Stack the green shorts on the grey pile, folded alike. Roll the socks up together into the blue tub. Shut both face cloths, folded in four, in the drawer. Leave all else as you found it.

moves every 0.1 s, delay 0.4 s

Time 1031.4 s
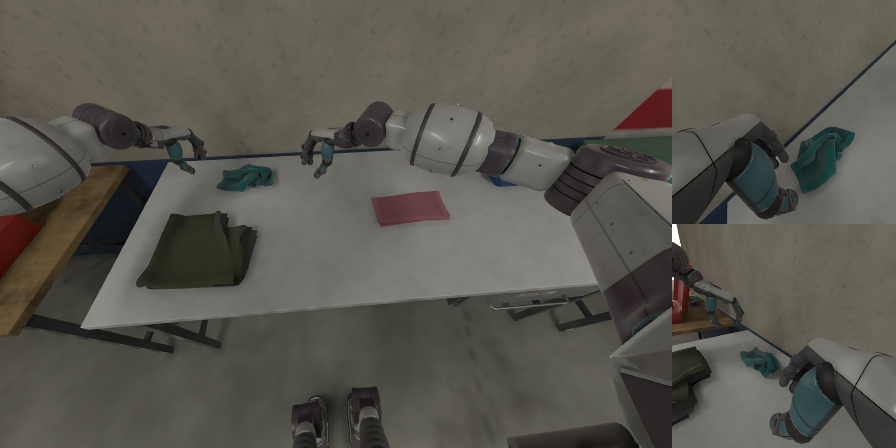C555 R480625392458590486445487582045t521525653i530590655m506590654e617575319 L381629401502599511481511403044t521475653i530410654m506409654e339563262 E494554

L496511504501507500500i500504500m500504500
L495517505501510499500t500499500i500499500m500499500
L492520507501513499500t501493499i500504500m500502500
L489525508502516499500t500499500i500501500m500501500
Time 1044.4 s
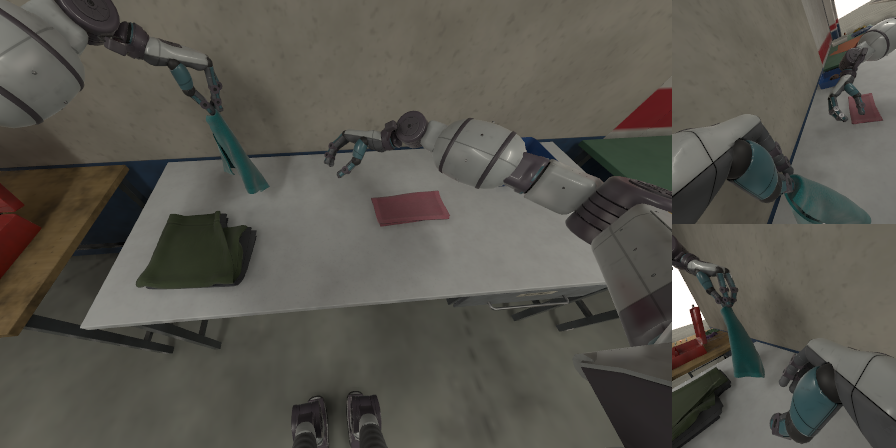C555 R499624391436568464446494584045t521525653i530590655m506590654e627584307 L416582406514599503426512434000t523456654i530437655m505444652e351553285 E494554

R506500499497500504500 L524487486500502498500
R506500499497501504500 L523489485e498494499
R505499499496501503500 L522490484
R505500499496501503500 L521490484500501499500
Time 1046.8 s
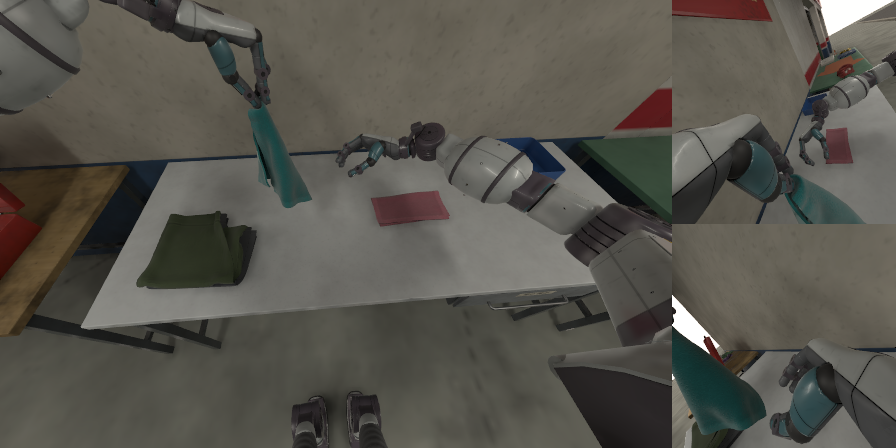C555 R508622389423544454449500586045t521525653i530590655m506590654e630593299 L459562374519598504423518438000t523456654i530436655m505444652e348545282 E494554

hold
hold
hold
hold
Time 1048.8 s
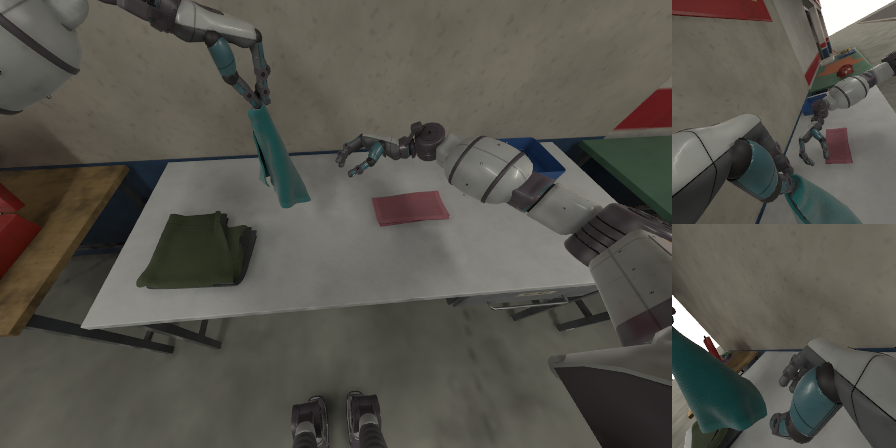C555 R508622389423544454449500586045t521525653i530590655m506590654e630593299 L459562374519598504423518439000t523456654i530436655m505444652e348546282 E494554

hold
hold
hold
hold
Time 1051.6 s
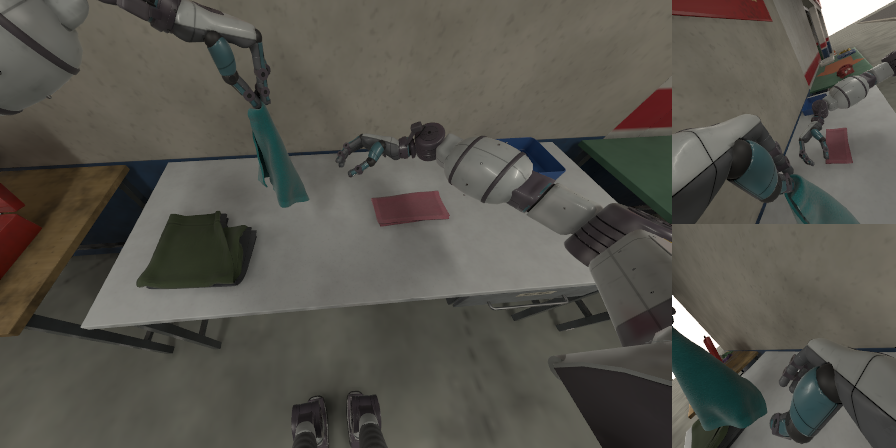C555 R508622389423544454449500586045t521525653i530590655m506590654e630593299 L459562374519598504423518439000t523456654i530436655m505444652e348546282 E494554

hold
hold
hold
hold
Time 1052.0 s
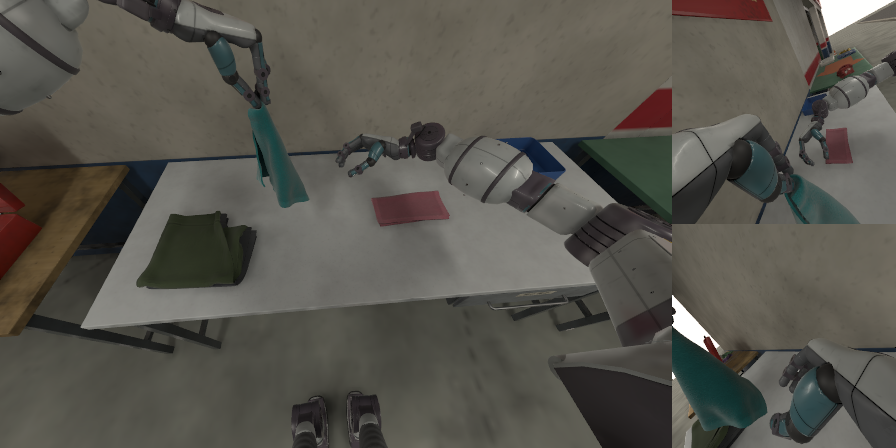C555 R508622389423544454449500586045t521525653i530590655m506590654e630593299 L459562374519598504423518439000t523456654i530436655m505444652e348546282 E494554

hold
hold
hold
L500500500500498500500
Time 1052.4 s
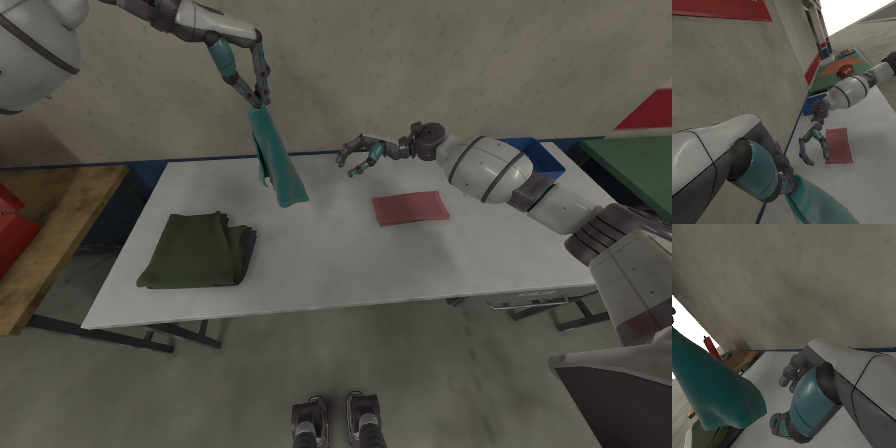C555 R508622389423544454449500586045t521525653i530590655m506590654e630593299 L459562374519598504423518439000t523456654i530436655m505444652e348546282 E494554

L500499500499495499500
L500499500499494498500
L500499500499493498500
L499500500498493499500
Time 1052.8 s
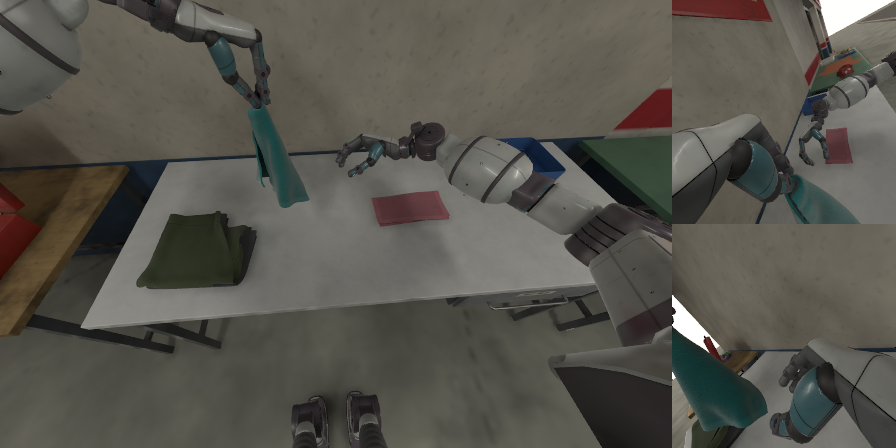C555 R508622389423544454449500586045t521525653i530590655m506590654e630593299 L459562374519598504423518439000t523456654i530436655m505444652e348546282 E494554

L499499500498493499500e497494497
L500500500499492498500
L500500500499492498500
L500498499499491498500
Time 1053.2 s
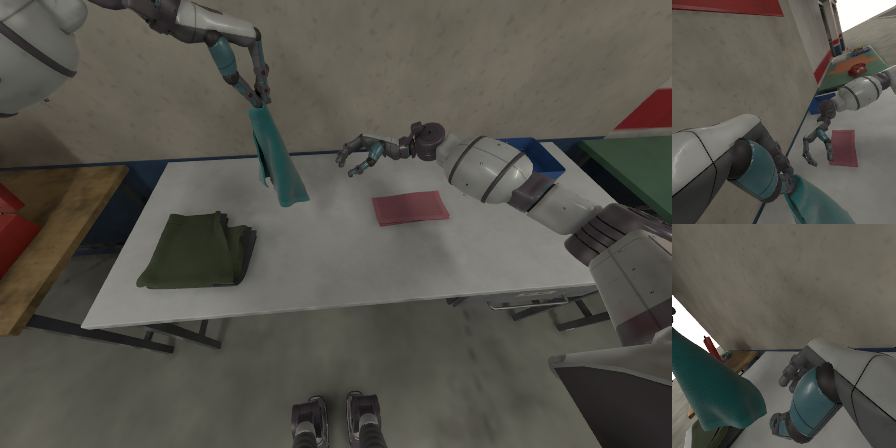C555 R508622389423544454449500586045t521525653i530590655m506590654e630593299 L459562374521598504430518431000t522456654i530436655m505444652e347545281 E494554

R500499499 L500499499498490498500
L500500500498490498500
R500500500 L500500500498489498500
L500500500498488498500
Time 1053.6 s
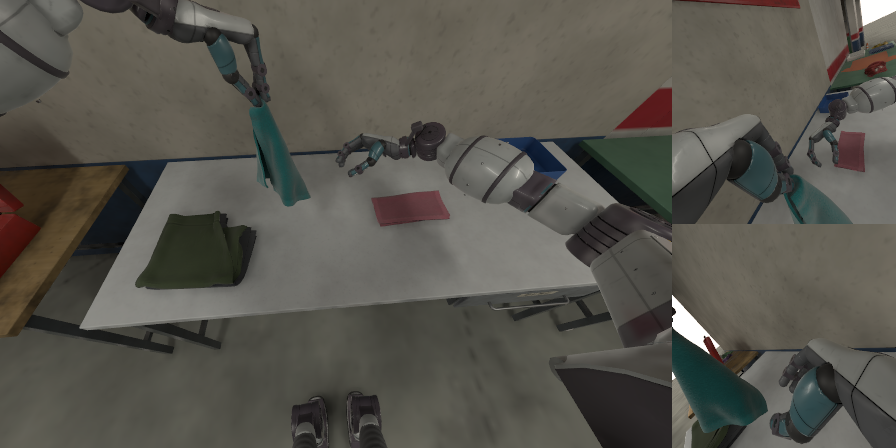C555 R508621388423544454449500586045t521525653i530590655m506590654e630593299 L459561373523597505439518423000t522456654i530436655m505444652e346543279 E494554

L500499500497488497500
L500498499497487497500
L500499499497486497500e500494499
L500499500498486497500
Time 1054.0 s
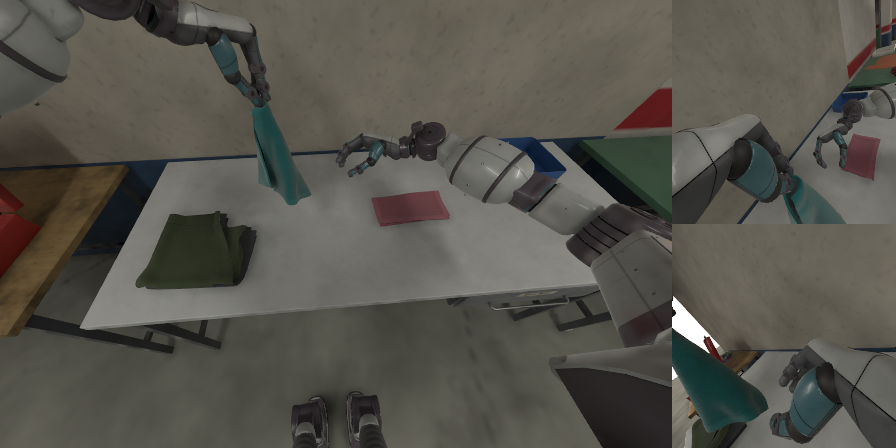C555 R508621388423544454449500586045t521525653i530590655m506590654e630593299 L459561373525597505453517414000t522456654i530436655m505443652e345542278 E494554

L500499500498486497500
L500501499497485497500
L500500500497484497500
L500500499498484497500
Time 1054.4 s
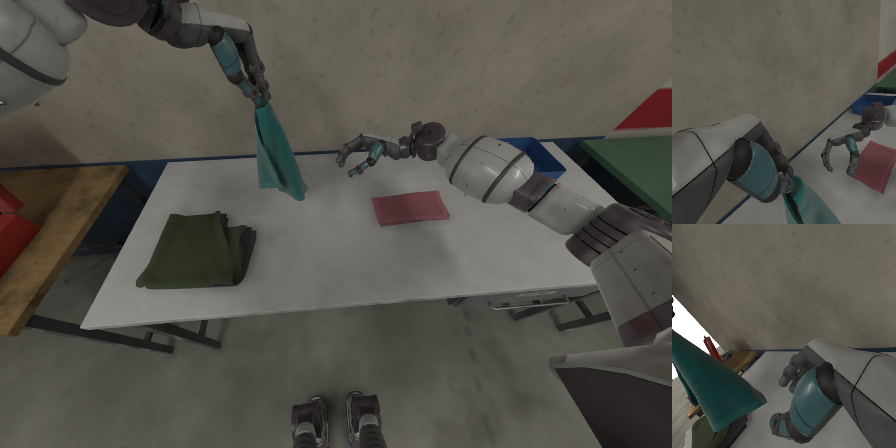C555 R508621388423544454449500586045t521525653i530590655m506590654e630593299 L459561373528596506469515406000t522456654i530436655m505443652e345541277 E494554

L500500499498484497500
L500500499499485497500
L500500499500485497500e503496505
L500501499500484497500
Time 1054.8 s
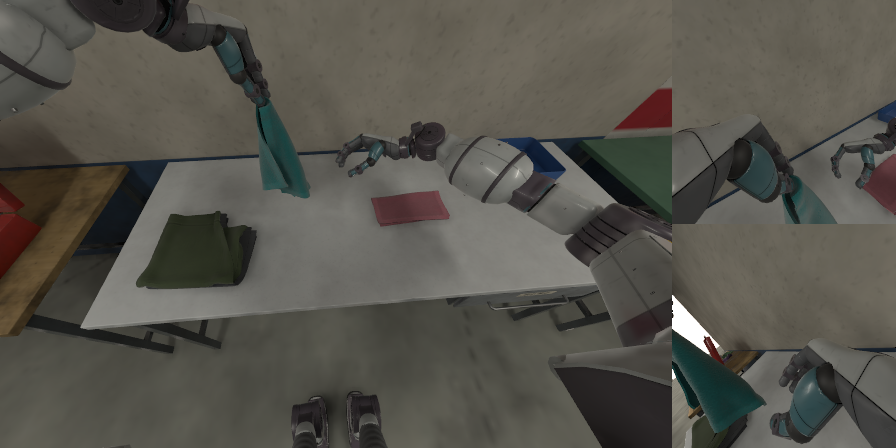C555 R508621389423544454449500586045t521525653i530590655m506590654e630593299 L459561374531594510495512401000t521455654i530436655m505443652e346540278 E494554

L500500499500485497500
L500499499500485497500
L501500499500486498500
L501500499500487498500
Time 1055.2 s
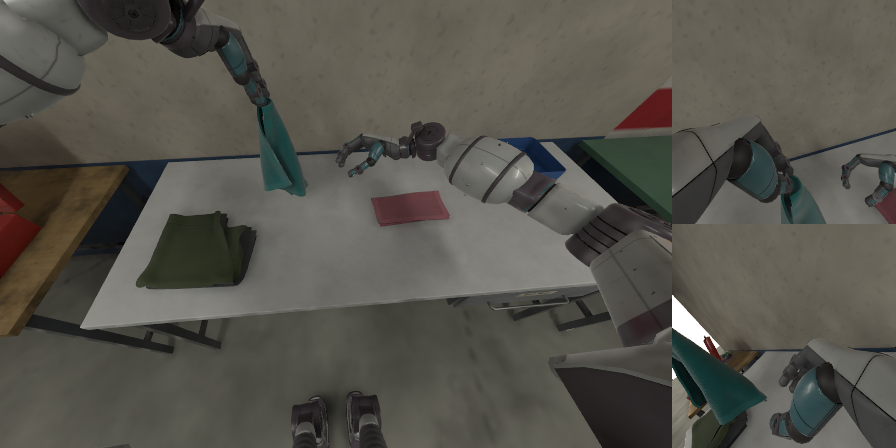C555 R508621388423544454449500586045t521525653i530590655m506590654e630593299 L459561373533593516518510402000t521455654i530436655m505443653e347539280 E494554

L500500500500487498500
L500501499500487498500e507496509
L500501499500488498500
L501500499500489498500
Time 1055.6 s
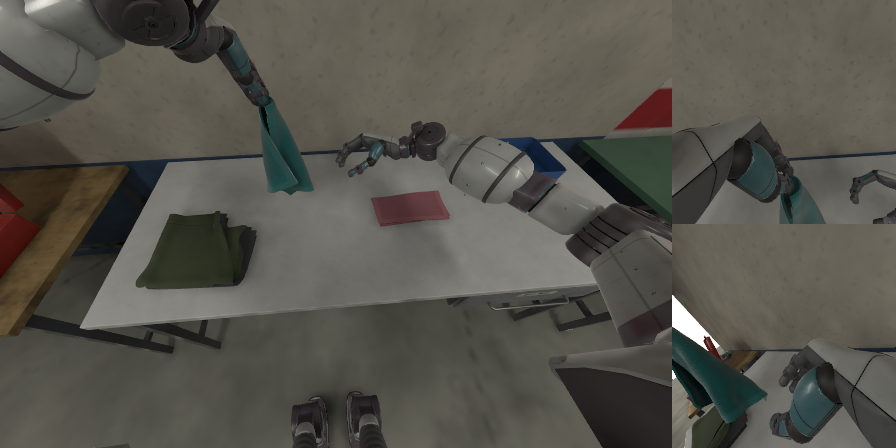C555 R508621388423544454449500586045t521525653i530590655m506590654e630593299 L459561373533591523539509408000t520455654i530436655m505443653e350539284 E494554

L501501499500490498500
L501500500500491498500
L500500500500491498500
L500500499500492499500
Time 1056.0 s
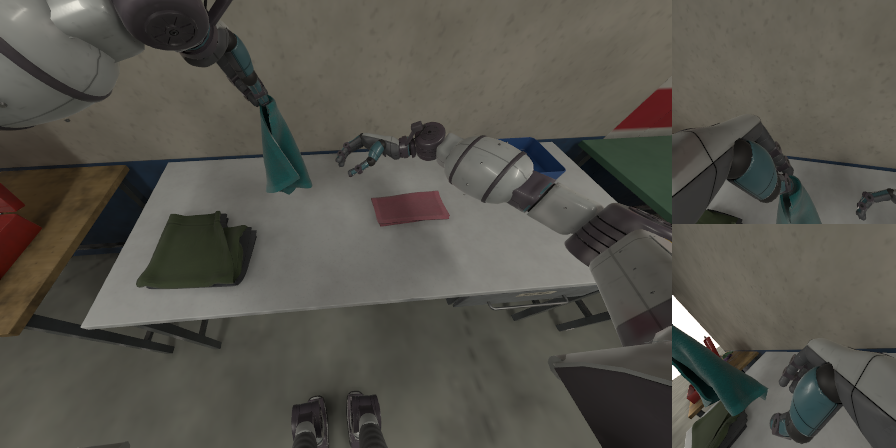C555 R508621389423544454449500586045t521525653i530590655m506590654e630593299 L459561373532590530556507417000t520455654i530436655m505442653e352539288 E494554

L500500499500493499500
L500500500500493499500
L501500500500493499500
L501500500500493499500e506496507
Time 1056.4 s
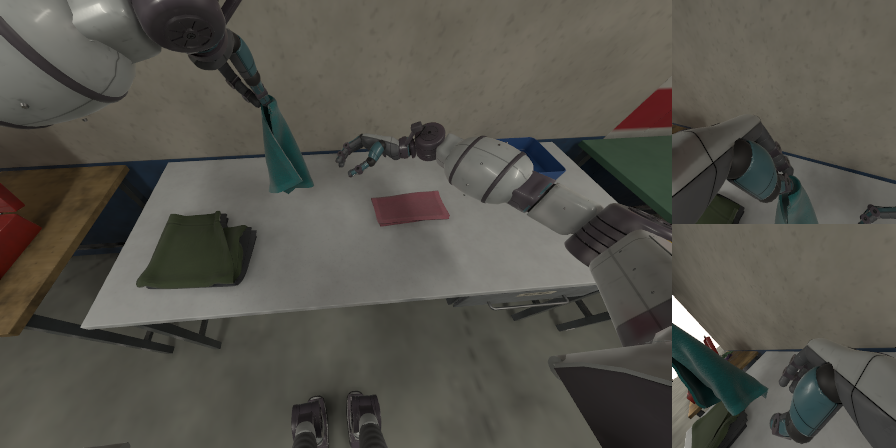C555 R508622389423544454449500586045t521525653i530590655m506590654e630593299 L459561373530589534567506426000t520455654i530437655m505442653e355539291 E494554

L500500500500494499500
hold
hold
L500500500500499500500
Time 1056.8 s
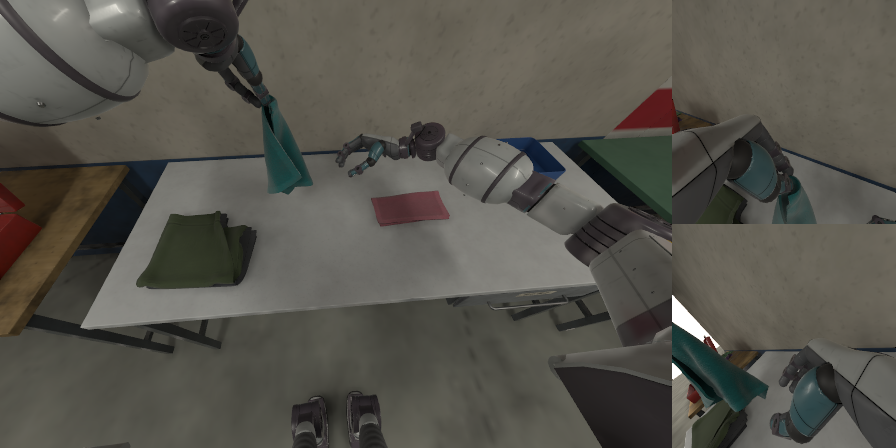C555 R508622389423544454449500586045t521525653i530590655m506590654e630593299 L459561373528588537574504433000t520455654i530437655m505442653e358539294 E494554

hold
hold
hold
hold
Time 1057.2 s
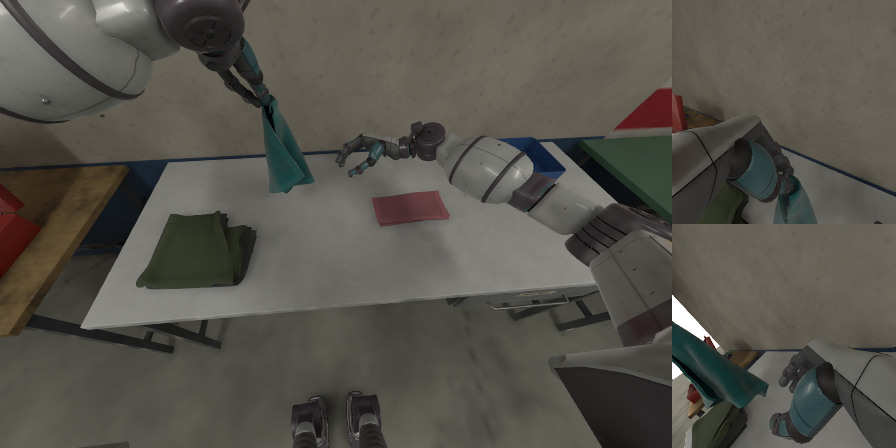C555 R508621389423544454449500586045t521525653i530590655m506590654e630593299 L459561373527588538577504436000t520455654i530437655m505442653e359538296 E494554

L500500499
hold
hold
hold
